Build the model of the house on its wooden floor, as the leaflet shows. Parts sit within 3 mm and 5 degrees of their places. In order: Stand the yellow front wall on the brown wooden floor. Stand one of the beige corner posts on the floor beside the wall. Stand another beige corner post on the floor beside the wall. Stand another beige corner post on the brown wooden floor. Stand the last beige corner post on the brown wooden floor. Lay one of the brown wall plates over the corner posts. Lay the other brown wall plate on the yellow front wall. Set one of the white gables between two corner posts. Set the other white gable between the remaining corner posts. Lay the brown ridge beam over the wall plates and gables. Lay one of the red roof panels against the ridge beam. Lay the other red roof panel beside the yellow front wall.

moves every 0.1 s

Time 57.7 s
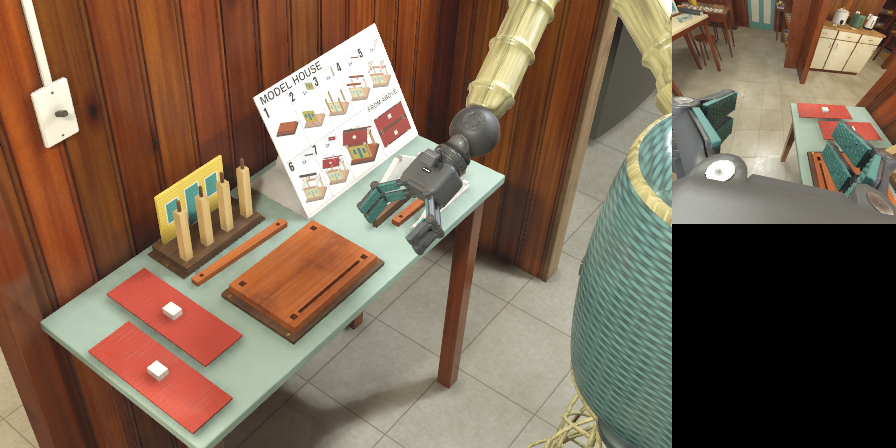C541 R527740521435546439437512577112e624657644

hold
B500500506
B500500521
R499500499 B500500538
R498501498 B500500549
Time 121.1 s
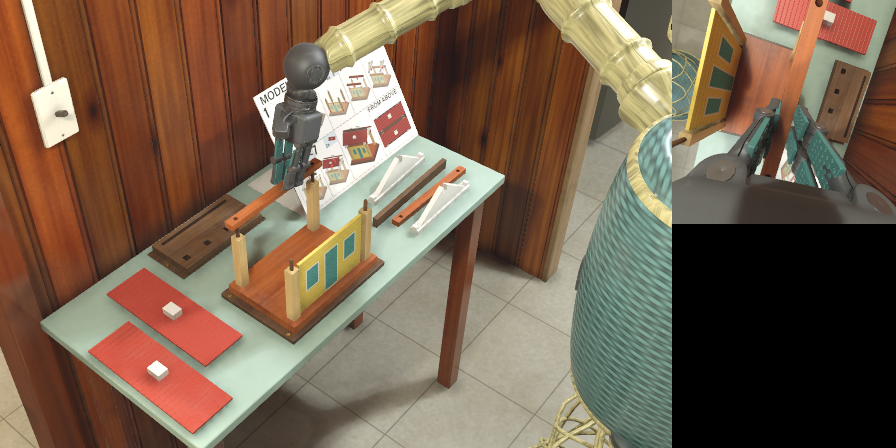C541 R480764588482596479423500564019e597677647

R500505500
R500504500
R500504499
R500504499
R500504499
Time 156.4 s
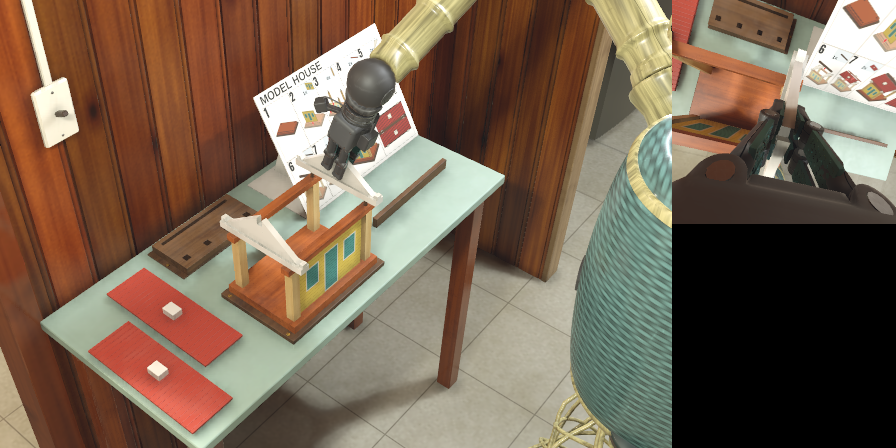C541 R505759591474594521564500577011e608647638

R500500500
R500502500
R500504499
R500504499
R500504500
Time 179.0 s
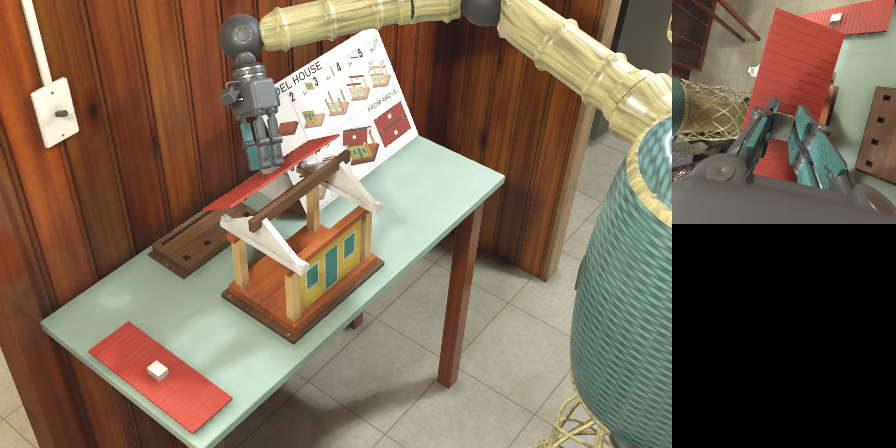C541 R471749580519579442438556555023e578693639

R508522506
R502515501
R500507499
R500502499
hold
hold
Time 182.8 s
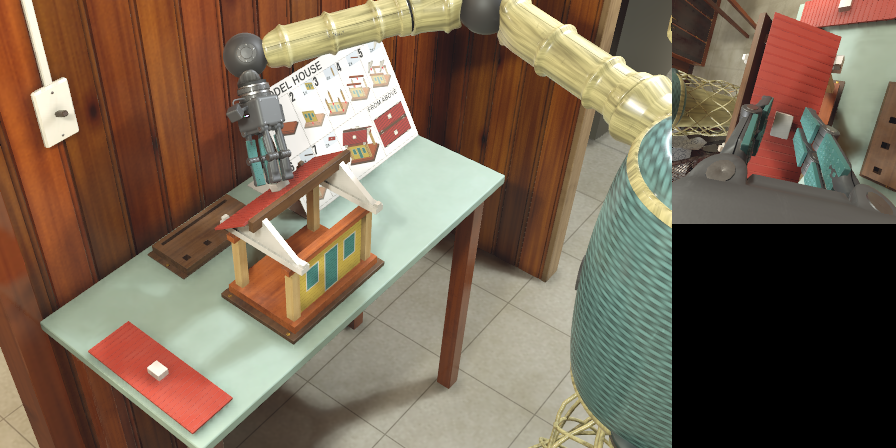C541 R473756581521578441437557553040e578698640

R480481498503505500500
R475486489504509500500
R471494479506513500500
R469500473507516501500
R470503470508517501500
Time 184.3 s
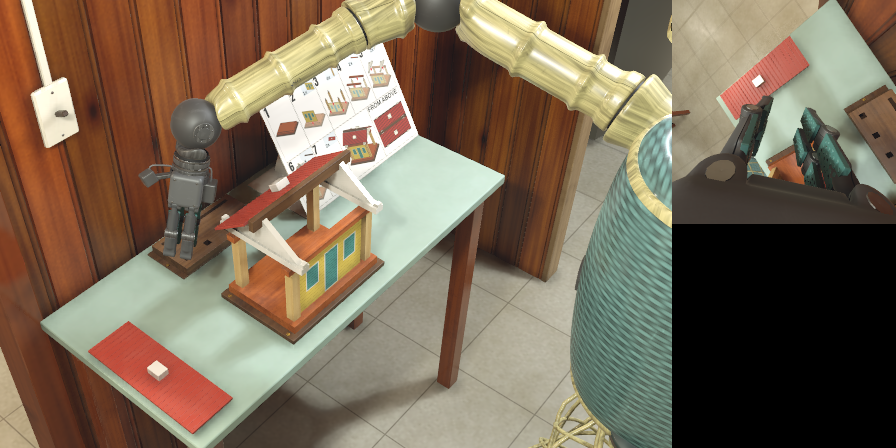C541 R433765538480595476505525597040e550677605

R488522471508516501500e480483458
R489523471508516501500
R490522471508517501503
R490523471507517501500
R490524471508517501500
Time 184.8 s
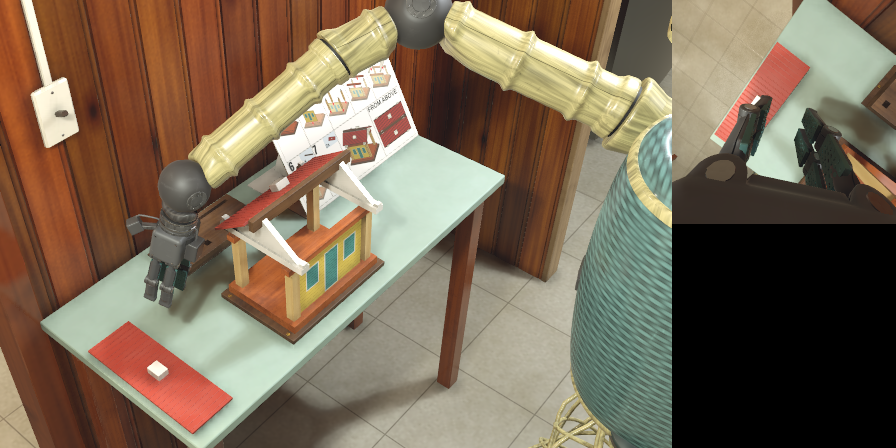C541 R427778523474597497535512593043e539671580

R490524471508517501500
R490525471508516501500
R490529473507516501500
R491533475507515501500
R494534481506511501500
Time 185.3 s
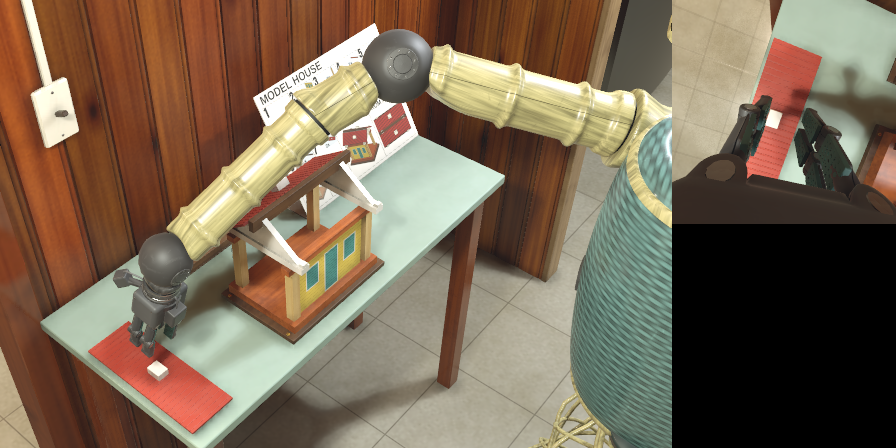C541 R422794508475595517560501580043e529678551

R497530488504506501500
R500523496e495521496
R501515500500501500500e497517505
R500508501e499509504
hold
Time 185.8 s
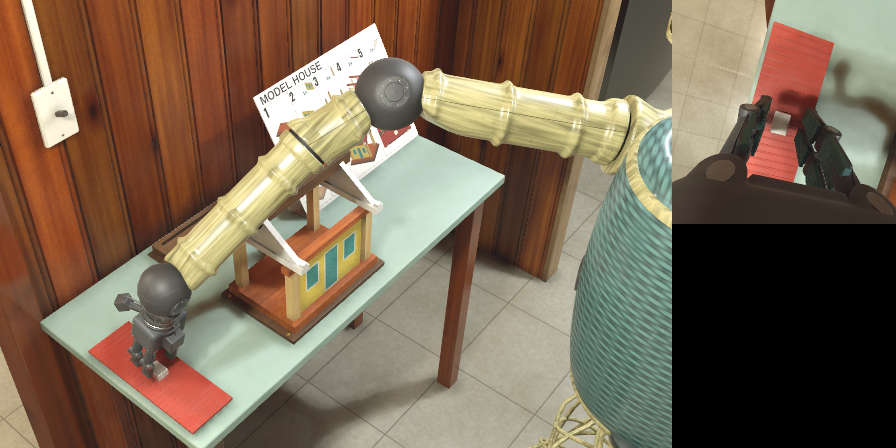C541 R422803506476595520564500577043e527688546

hold
hold
hold
hold
hold
R500507500
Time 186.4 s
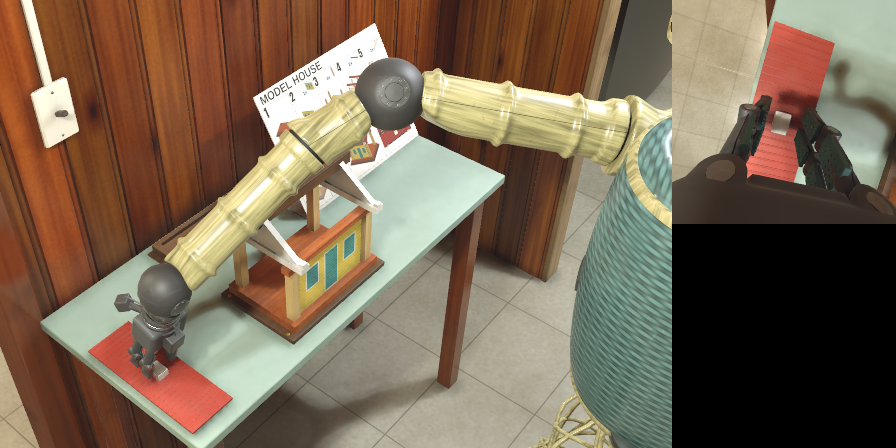C541 R422803506476595520564500577043e527688546

R500515500
R500516500
R500511500
R500506500500500501500
hold
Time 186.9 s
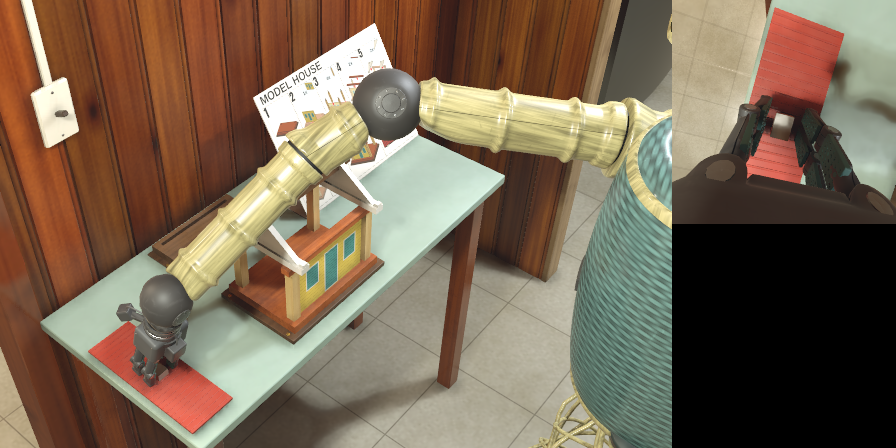C541 R422810507475595520564500577043e526693545

hold
R501499500500500500460
R501499500500500500460
R500500500500500500460
R500500500500500500469
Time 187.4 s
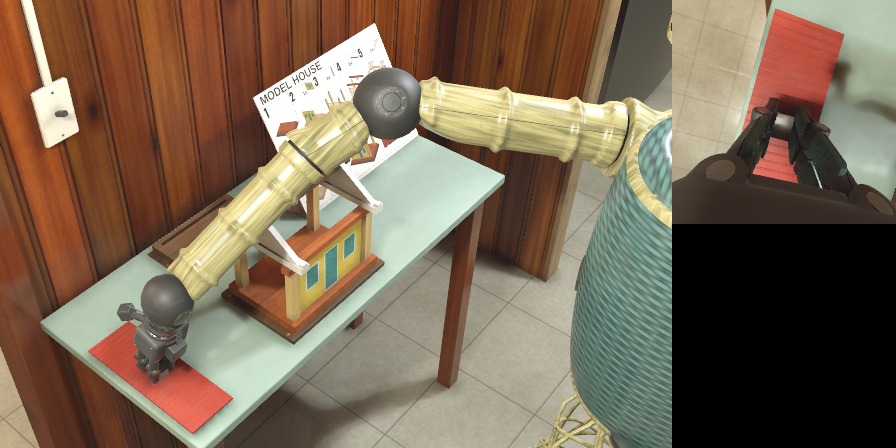C541 R422809507475595520564500577023e526693545

hold
hold
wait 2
R501489500501499500500
R503475501501498500500
R508461503502494500500
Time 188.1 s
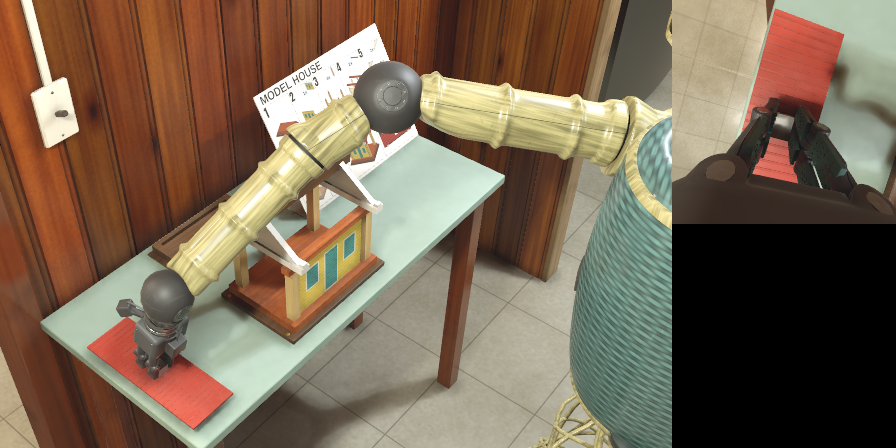C541 R422806507475594521563500578023e527688546

R513453505504490500500
R517449506506487500500
R521451506507485500500e517449509
R522453508507484500500
R523455508507484500500
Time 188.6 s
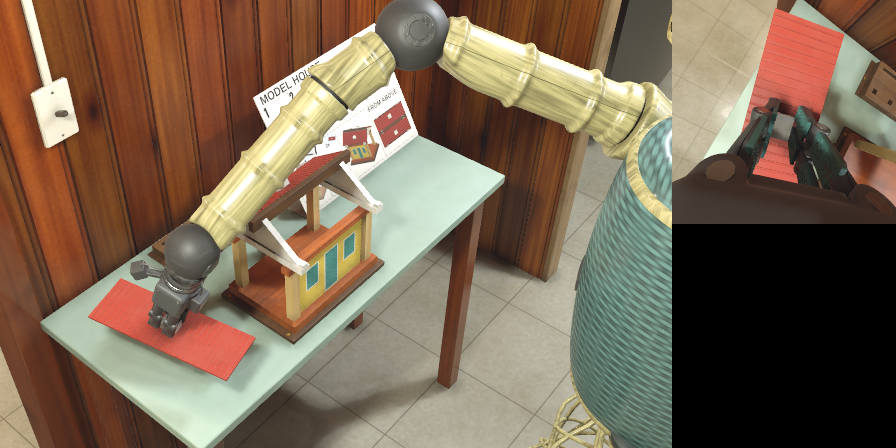C541 R432779510467591524541491591023e535662553

R522457509507484499500
R523458509508484499500
R524459509508483500500
R525461510507483500500
R526463512507484500500e529464515
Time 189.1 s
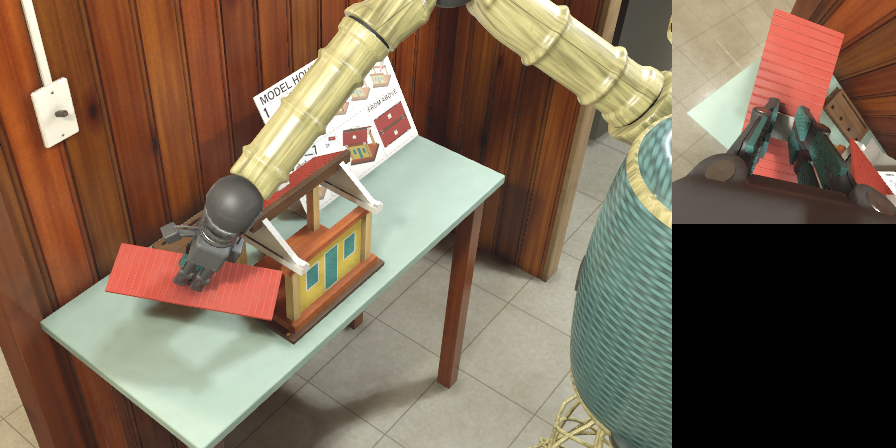C541 R445756516459588525511477597023e549639561

R526466514507484500500
R529470516508483500500
R531476519508484500500
R533484523507484500500
R535490526507484500500
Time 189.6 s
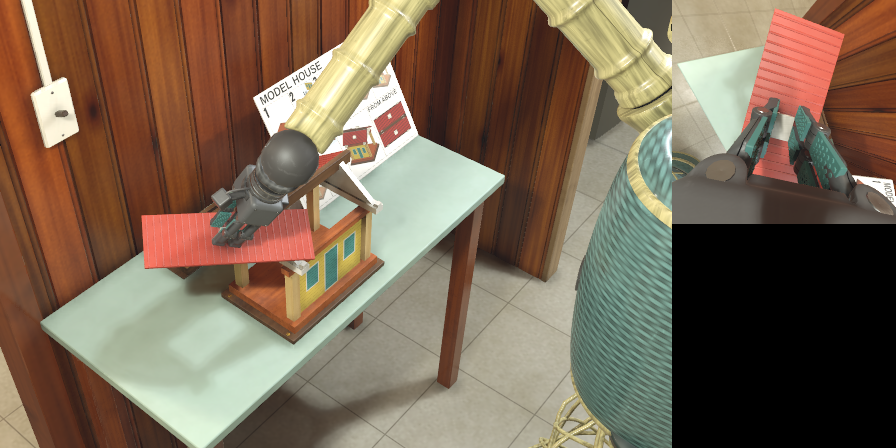C541 R461742526450584523481464591023e567623572

R537495528507484500500
R538497529508484500500
R539498529508484500500
R540500530507484500500
R540502529507484500500
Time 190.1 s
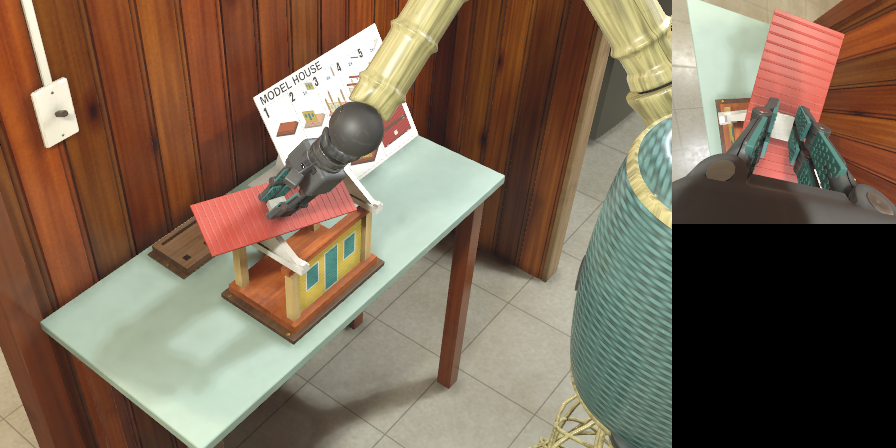C541 R482740542442580517455451575023e586615588

R540504529508484500500
R539510527507485500500
R535517524506487500500
R525523517505490499500
R515525510503494499500
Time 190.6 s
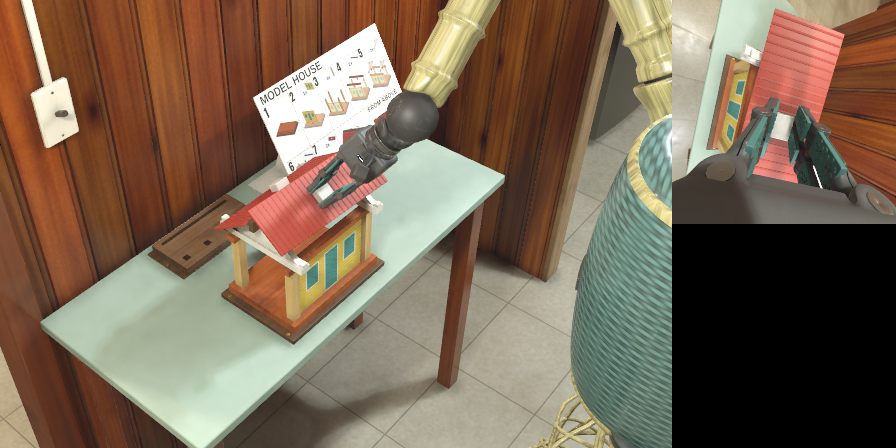C541 R502747556438578511438443554023e600617606

R507522503
R502515500501500500500
R501507500
hold
R500499499
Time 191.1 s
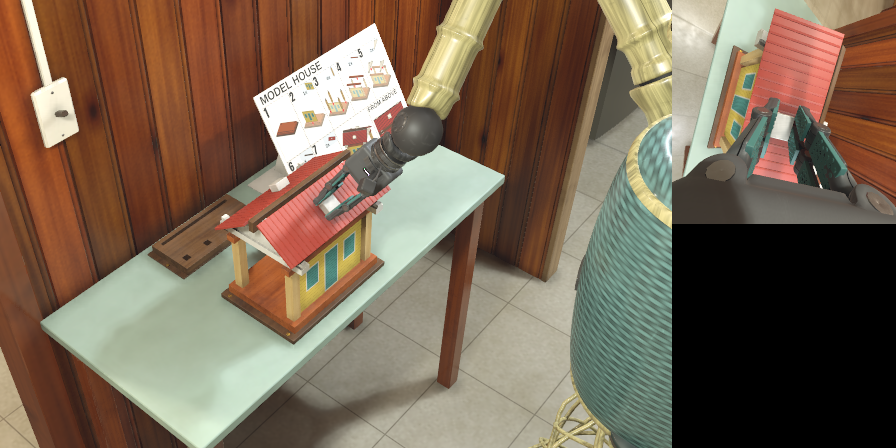C541 R504755557438578511437443552023e597622610

hold
hold
hold
R499500500
R498502501500499500500
R497504501
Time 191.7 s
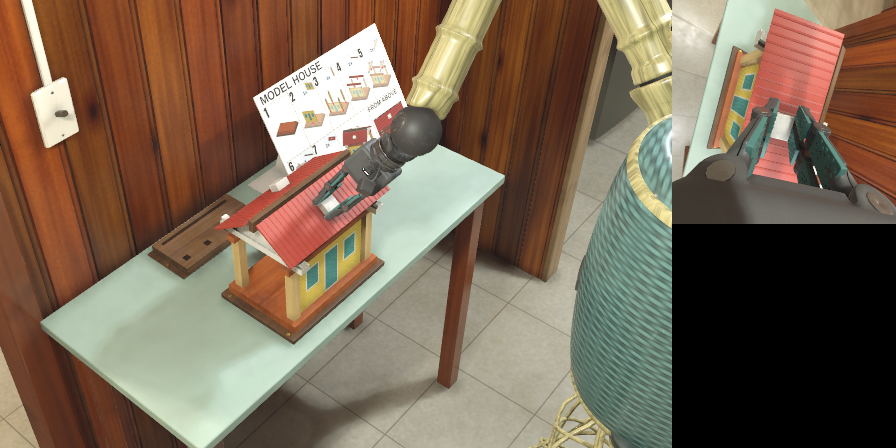C541 R503755557438578511437443552023e596622610

R497505501
R497504502
R498503502
R499503501
R499504500
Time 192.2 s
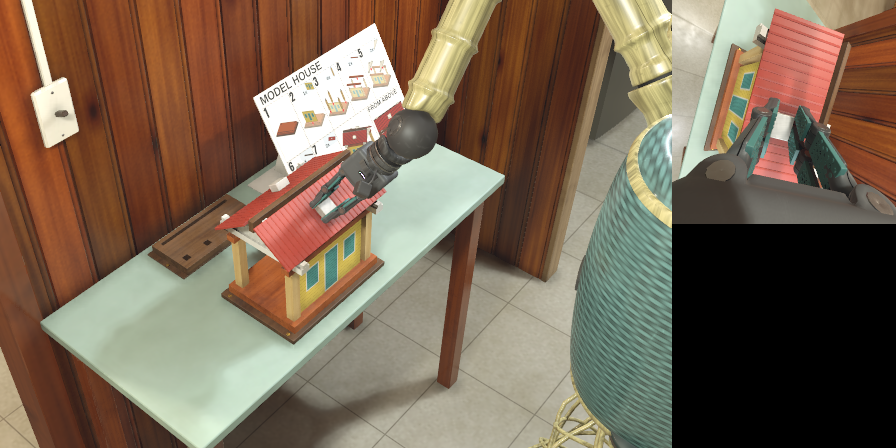C541 R502757558438578510436443552023e594625611

R499503500
R500502500
R500501500
R500501500500500500500
hold
hold
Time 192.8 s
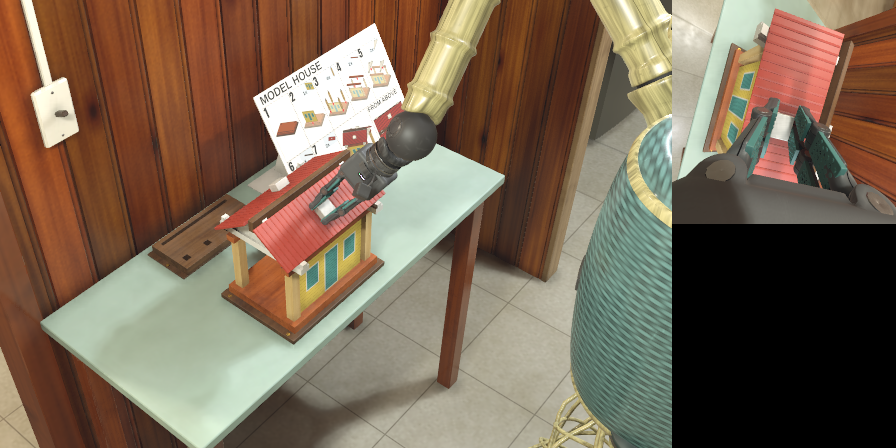C541 R501758559438578510436443552023e594626612

R500500500500500500516
hold
hold
R500500499
hold
hold
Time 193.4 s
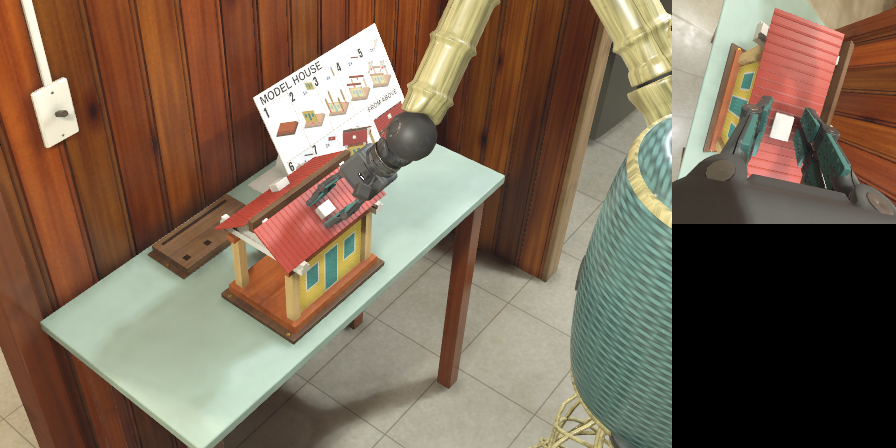C541 R501759559438578510436443552040e594626612

R504491495
R508481490500500500510
R506476484
R498476478500500500532
R485478472
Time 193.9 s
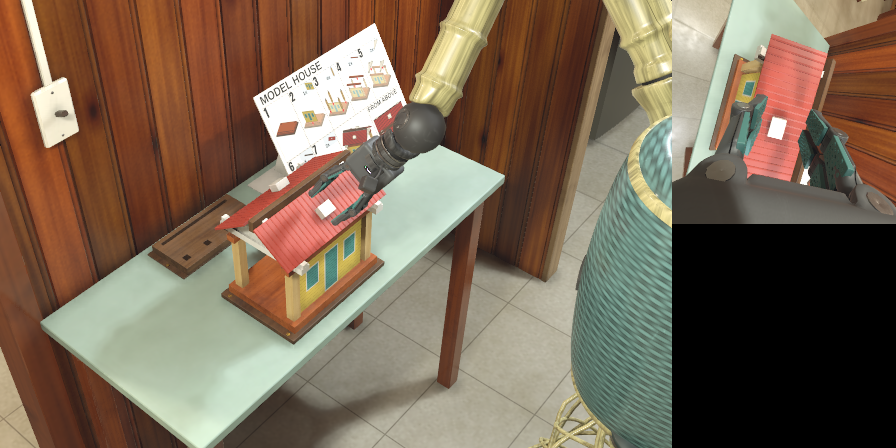C541 R503749552438578510437443552062e597618605

R474481467500500500532
R471482465
R472483466500500500524
R477486472
R481489479500500500508
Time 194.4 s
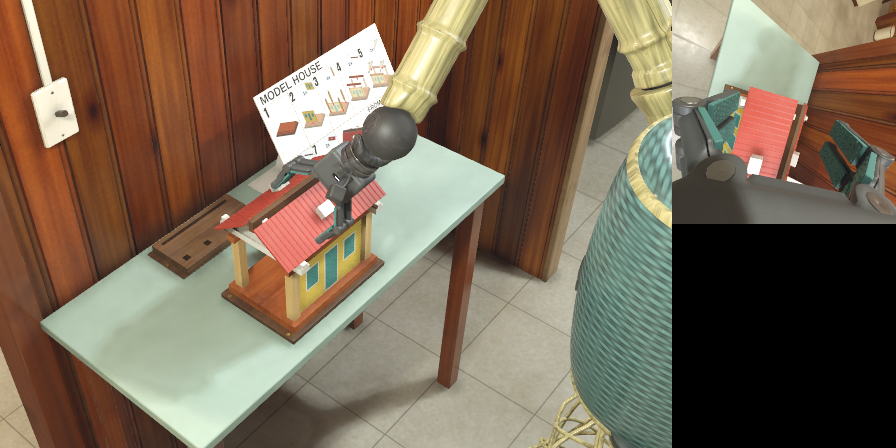C541 R489740534438578510437443552107e589611585

R487491485
R492494490
R496497495
hold
hold
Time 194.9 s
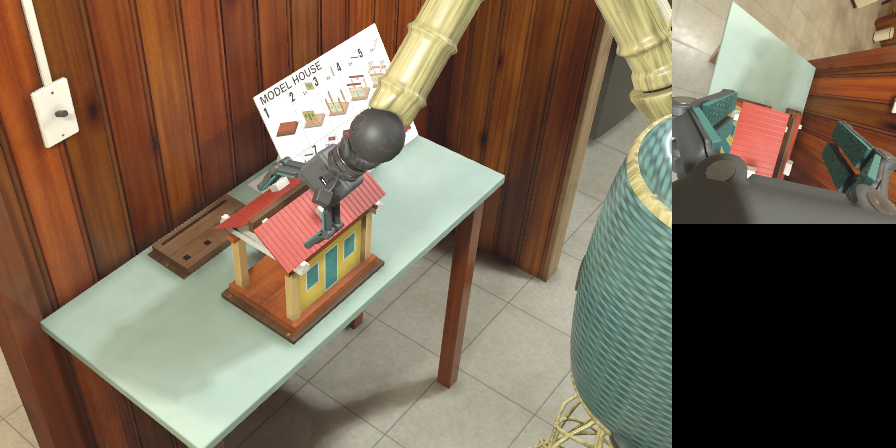C541 R485737530438578510437443552112e587610580

hold
hold
hold
hold
hold
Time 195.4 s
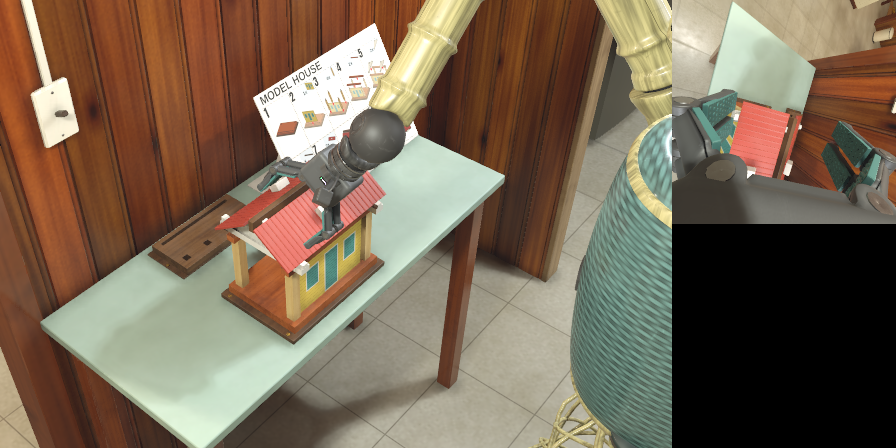C541 R485738530438578510437443552112e587610580

hold
hold
hold
hold
hold
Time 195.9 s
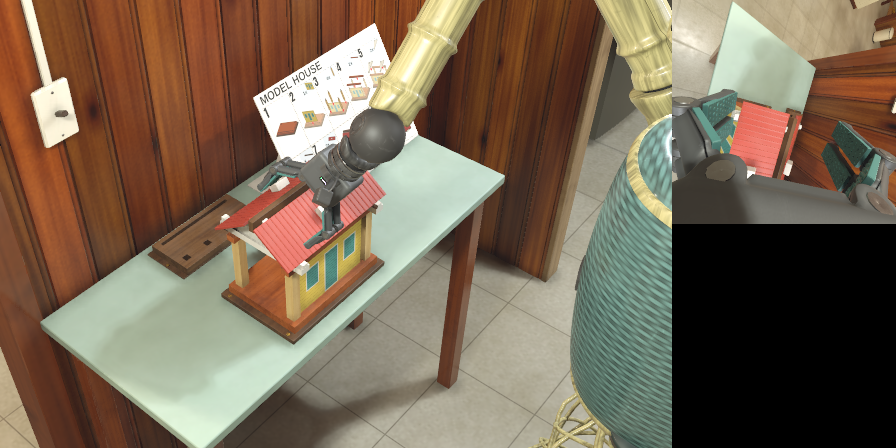C541 R485738530438578510437443552112e587610580

done
